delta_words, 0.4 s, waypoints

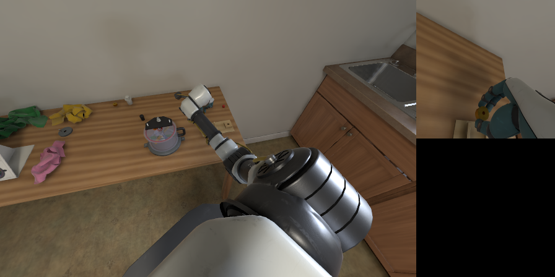R -30 589 621, 0 100 0, 14 0 99, 18, tips 16 30 125, 24 64 126, 7 63 125, -10 43 56, -22 42 51. Base. Head -43 53. Camera 690, 0 80 60, 100 0 0

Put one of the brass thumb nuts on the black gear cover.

R left 34 up 18 near 21 ccw 26 close 15t502513496i499493498m500495498r500500500l500500500 B500500500 E501500
